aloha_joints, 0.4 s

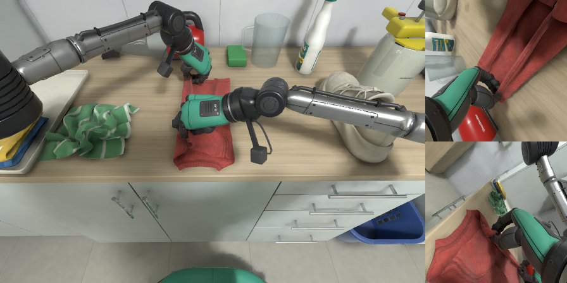R joints 74 43 -84 112 86 -30 -42, 449 58 915, 34 33 -88, -13 94 31, 0, tips 15 40 124, 23 53 125, 6 54 124, -10 43 56, -22 42 51. L joints 89 19 -87 59 81 -58 -62, 678 69 908, 47 34 -81, -3 93 37, 0, tips 16 -41 122, 23 -56 124, 6 -55 124, -10 -43 56, -22 -42 51. Torso joints 251. Base. Head 0 46. Camera 130 0 1295, 61 0 -80, 0 -100 0
[1.556, 0.325, -1.515, 1.029, 1.412, -1.010, -1.077, 0.00, 0.016, -0.041, 0.122, 0.023, -0.056, 0.124, 0.006, -0.055, 0.124, -0.010, -0.043, 0.056, -0.022, -0.042, 0.051, 1.299, 0.748, -1.462, 1.948, 1.502, -0.520, -0.739, 0.00, 0.015, 0.040, 0.124, 0.023, 0.053, 0.125, 0.006, 0.054, 0.124, -0.010, 0.043, 0.056, -0.022, 0.042, 0.051, 0.251, 0.000, 0.000, 0.000, 0.001, 0.801]

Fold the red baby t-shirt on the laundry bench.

[1.556, 0.325, -1.514, 1.027, 1.412, -1.011, -1.080, 0.01, 0.016, -0.043, 0.121, 0.023, -0.056, 0.124, 0.006, -0.054, 0.123, -0.010, -0.043, 0.056, -0.021, -0.041, 0.051, 1.299, 0.740, -1.465, 1.946, 1.491, -0.521, -0.727, 0.00, 0.018, 0.058, 0.116, 0.021, 0.042, 0.121, 0.005, 0.046, 0.120, -0.010, 0.044, 0.056, -0.021, 0.042, 0.051, 0.251, 0.000, 0.000, 0.000, 0.002, 0.801]
